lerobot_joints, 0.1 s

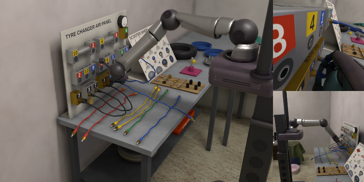R joints 7 90 44 64 62 -80 -10, 707 17 889, 51 -14 -85, 1 -99 17, 1, tips 17 35 105, 19 58 108, 7 45 63, -10 43 56, -22 42 50. Torso joints 846. Base. Camera -173 1310 1616, 44 -78 -45, -87 -50 1
{"j1.pos": 7.1, "j2.pos": 89.6, "j3.pos": 44.2, "j4.pos": 64.5, "j5.pos": 62.0, "j6.pos": -79.8, "j7.pos": -9.6, "grip.pos": 1, "thumb_x.pos": 16.9, "thumb_y.pos": 35.3, "thumb_z.pos": 105.5, "index_x.pos": 18.6, "index_y.pos": 57.8, "index_z.pos": 107.5, "middle_x.pos": 6.6, "middle_y.pos": 44.9, "middle_z.pos": 62.7, "ring_x.pos": -9.9, "ring_y.pos": 43.3, "ring_z.pos": 55.6, "little_x.pos": -22.0, "little_y.pos": 42.5, "little_z.pos": 50.3, "t1.pos": 846.2, "forward.pos": 0.0, "left.pos": 0.0, "turn_left.pos": 0.0}

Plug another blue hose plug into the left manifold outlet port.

{"j1.pos": 7.3, "j2.pos": 89.2, "j3.pos": 44.1, "j4.pos": 65.6, "j5.pos": 61.9, "j6.pos": -80.0, "j7.pos": -9.1, "grip.pos": 0, "thumb_x.pos": 19.2, "thumb_y.pos": 49.0, "thumb_z.pos": 97.5, "index_x.pos": 21.7, "index_y.pos": 42.9, "index_z.pos": 98.4, "middle_x.pos": 6.6, "middle_y.pos": 44.6, "middle_z.pos": 63.3, "ring_x.pos": -10.0, "ring_y.pos": 43.5, "ring_z.pos": 55.6, "little_x.pos": -21.7, "little_y.pos": 42.5, "little_z.pos": 50.2, "t1.pos": 846.3, "forward.pos": 0.0, "left.pos": 0.0, "turn_left.pos": 0.0}
